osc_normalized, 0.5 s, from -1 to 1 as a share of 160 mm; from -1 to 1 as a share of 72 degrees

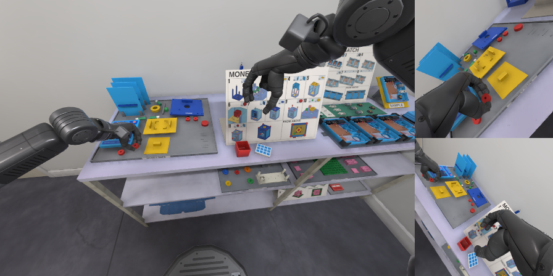R 462 -162 269, 0 0 -100, 90 43 1, 46, tips 15 17 124, 24 78 125, 6 78 125, -10 40 66, -21 39 60. L 530 250 47, 1 -3 -100, -97 23 -2, 16, tips 15 -31 124, 24 -62 125, 6 -62 125, -10 -43 56, -22 -42 51. Base. Head -4 38. Camera 155 -6 471, 68 -6 -73, -7 -100 1

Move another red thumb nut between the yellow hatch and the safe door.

[0.617, 0.396, 0.001, -0.005, -0.001, -0.285, 0.01, 0.000, 0.000, 0.000, 0.000, 0.000, 0.000, 0.000, 0.000, 0.000, 0.000, 0.000, 0.000, 0.000, 0.000, 0.000, 0.001, 0.002, -0.009, 0.000, 0.000, 0.000, 0.97, 0.000, 0.000, 0.000, 0.000, 0.000, 0.000, 0.000, 0.000, 0.000, 0.000, 0.000, 0.000, 0.000, 0.000, 0.000, 0.000, 0.000, 0.000, 0.000, 0.000]
